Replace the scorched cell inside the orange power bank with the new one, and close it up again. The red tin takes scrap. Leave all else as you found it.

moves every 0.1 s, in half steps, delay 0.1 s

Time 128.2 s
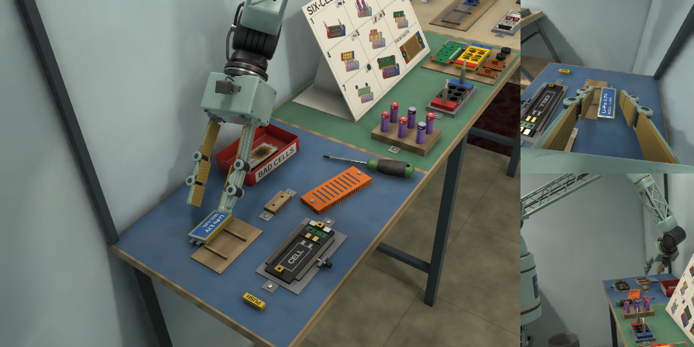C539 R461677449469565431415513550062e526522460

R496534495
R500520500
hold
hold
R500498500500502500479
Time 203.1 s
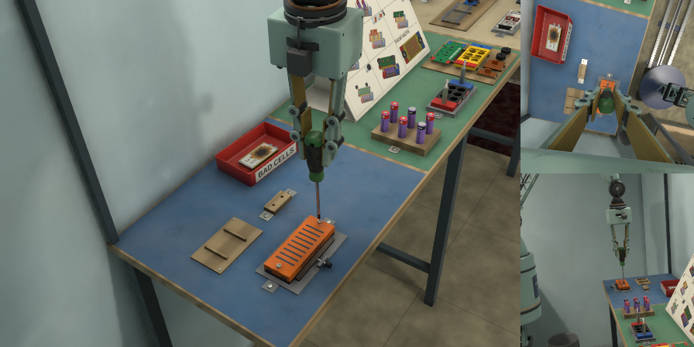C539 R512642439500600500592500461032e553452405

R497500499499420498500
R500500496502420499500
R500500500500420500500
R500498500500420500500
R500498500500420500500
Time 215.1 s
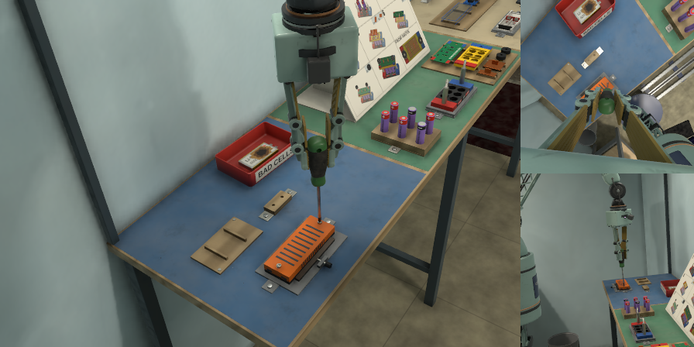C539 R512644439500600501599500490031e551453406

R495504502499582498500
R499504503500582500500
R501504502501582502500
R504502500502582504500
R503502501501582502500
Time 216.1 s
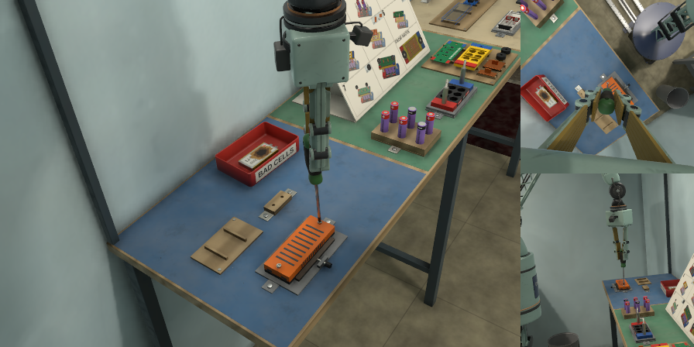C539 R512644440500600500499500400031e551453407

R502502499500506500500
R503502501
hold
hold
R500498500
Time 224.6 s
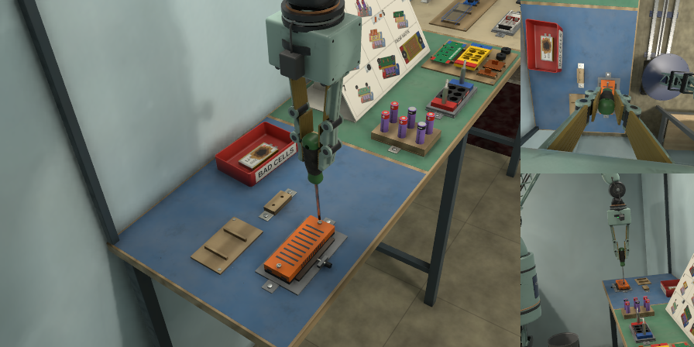C539 R511643439500600501583500445031e552452405

R499500498499420498500
R499500498499420498500
R502500499500420500500
R504498498500420500500
R502500499500420500500
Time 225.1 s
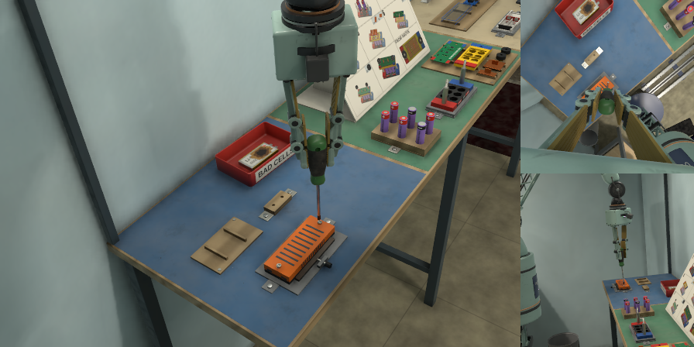C539 R512643438500600500598500518031e552452405

R502500499500420500500
R504500500500420500500
R504498500500420500500
R503500501500420500500
R501500502499420498500
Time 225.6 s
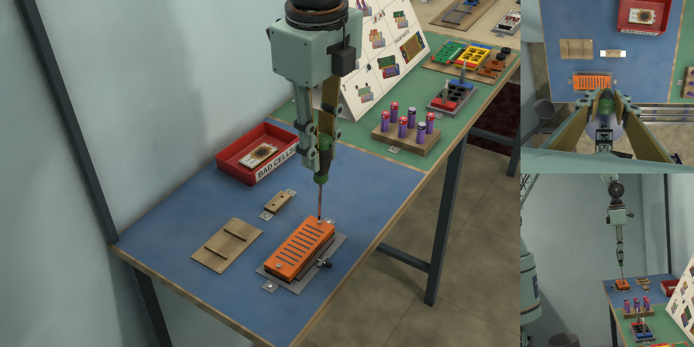C539 R513643438500600500559500581031e552452405

R501500502499420498500
R503500501500420500500
R504500500501418502500
R501498502500420500500
R502498504500420500500
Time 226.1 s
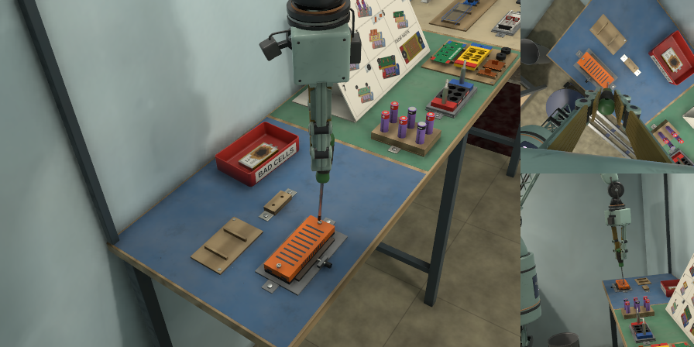C539 R513643439500600500486500599031e553452406

R502500504500420500500
R500500504500420500500
R498500501502420499500
R500500500502420499500
R499498503500420500500
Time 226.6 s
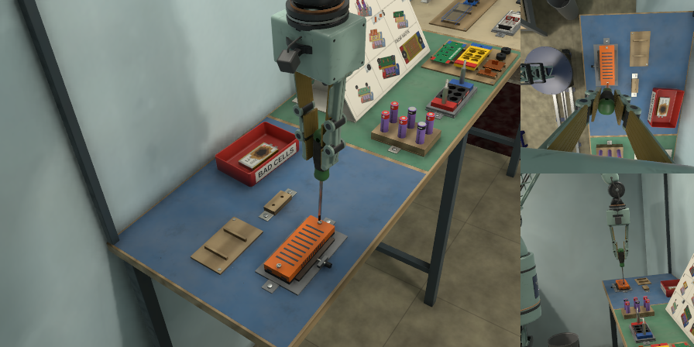C539 R513643439500600500422500562031e552452406

R499498503500420500500
R499500503500418500500
R499500503500420500500
R499508503500448500500
R500516500
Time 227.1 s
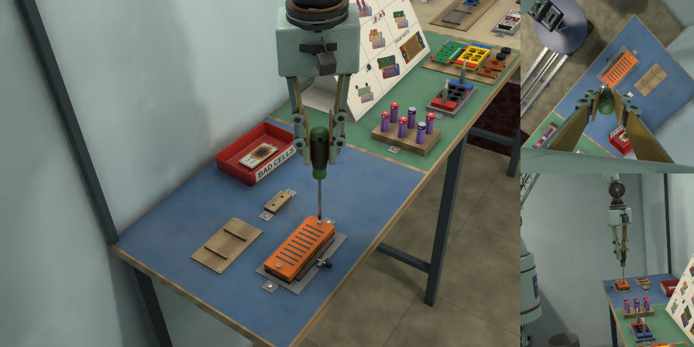C539 R513643440500600500400500498031e552452407

R500514500500524500500
R501504497500560500500
R503504497500578500500
R502504495500582500500
R500504496500582500500
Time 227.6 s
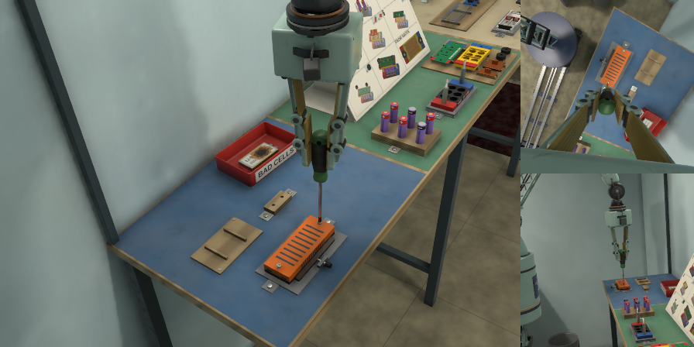C539 R513644439500600501412499547030e551453407

R499504498497582499500
R501504497498582501500
R501504497498582501500
R499504494500582500500
R501504497498580501500
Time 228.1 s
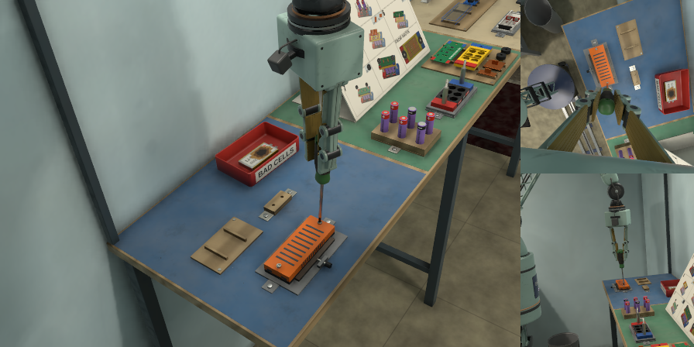C539 R513644439500600501469499595030e551453406

R498504496498580501500
R498504496498582501500
R498504496498582501500
R497504499498582501500
R496504500498582501500
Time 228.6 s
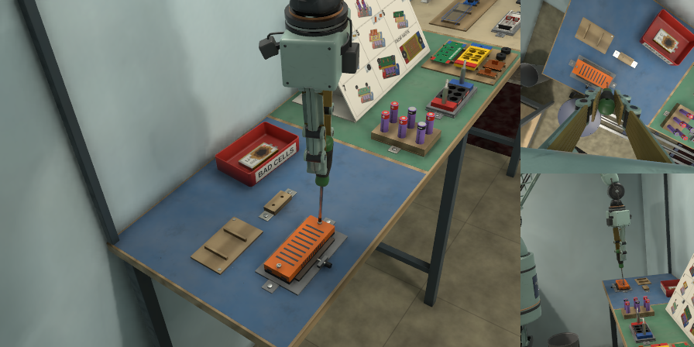C539 R513644438500600501544499590030e551453406

R496504500498582501500
R497504497501582502500
R500504496502582504500
R497504499499582503500
R497504499499580503500
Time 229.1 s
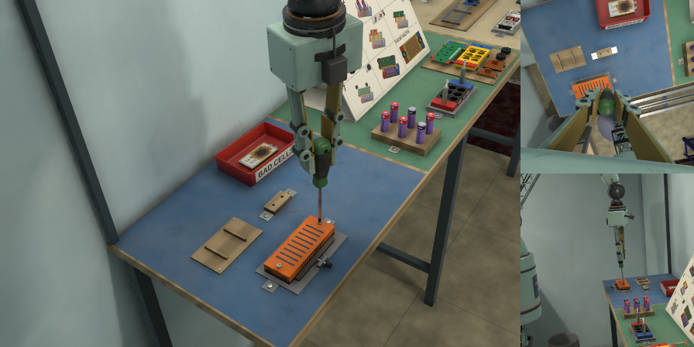C539 R512645438501600501594499534030e550453406

R495504502498580501500
R499504503499582503500
R500504504499582503500
R500504500502582504500
R495504504500582500500
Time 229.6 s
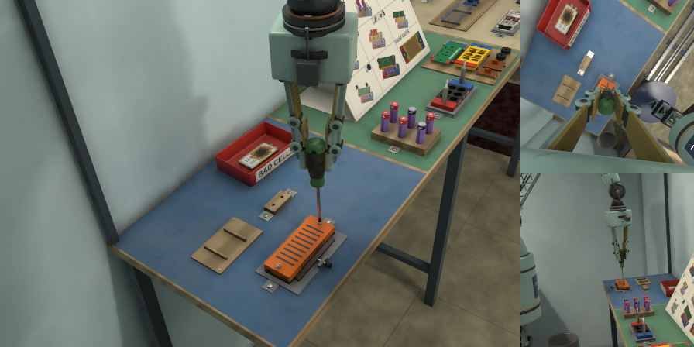C539 R512645439500600500592500460030e550453406

R497504503500582500500
R499504503501582502500
R502502499503582503500
R501502502503582501500
R500502504500580500500
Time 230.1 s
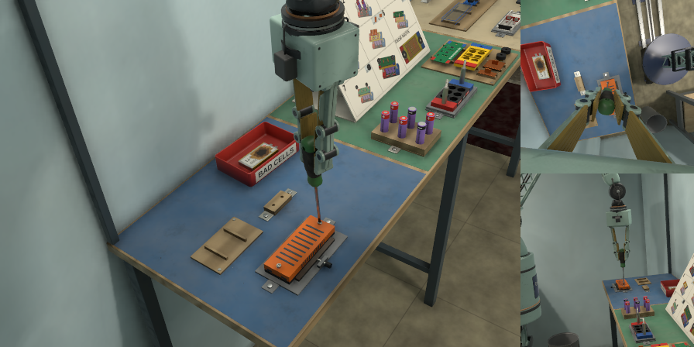C539 R511645439500600500538500407030e550453407

R500502504500580500500
R503502501503560501500
R504502498503526501500
hold
hold
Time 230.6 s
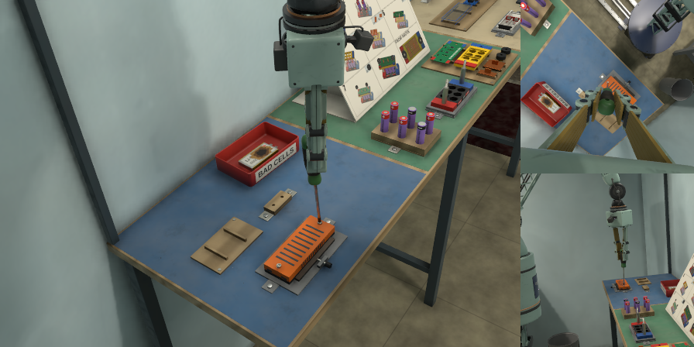C539 R512645440499600500497500400030e551453407

hold
R498494501
R498488501500496500500
R497490499500466500500
R499496498500434500500
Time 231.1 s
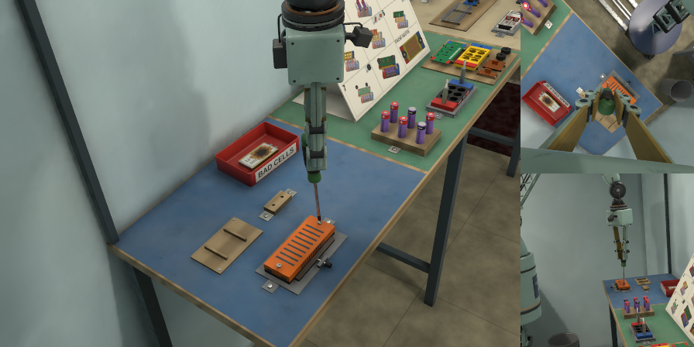C539 R511643440500600500507500400030e551453406

R499500498500420500500
R500498496500420500500
R500498496500422500500
R498500496499420498500
R499500498499420498500
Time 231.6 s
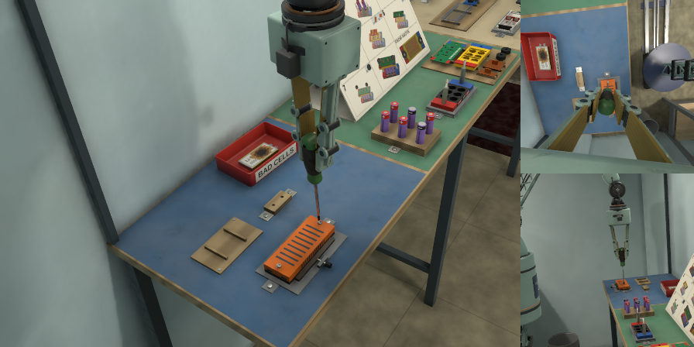C539 R511643439500600500574500433030e551452405

R503500501498420501500
R504498500498420501500
R501500497500420500500
R501500497500420500500
R504500498500420500500
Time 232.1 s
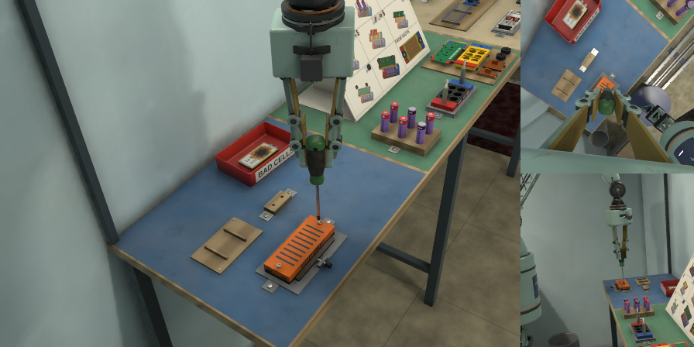C539 R512643438500600500600500502030e551452406

R504500498500420500500
R502500499500418500500
R503498501500418500500
R504498500500420500500
R503500501500420500500
